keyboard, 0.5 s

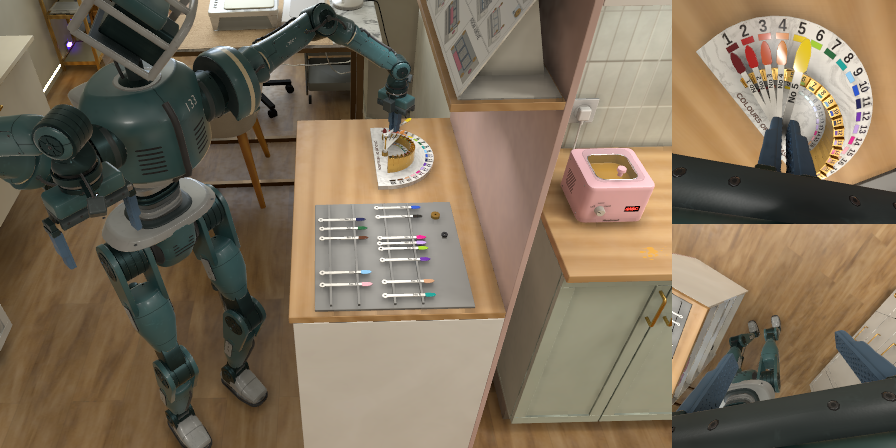R -381 685 707, 0 100 0, -68 0 -73, 110. L 176 1087 1629, 0 100 0, 73 0 -68, 7. Base. Camera 1191, -1 68 73, 100 1 0

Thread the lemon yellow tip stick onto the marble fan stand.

L> f7 x7
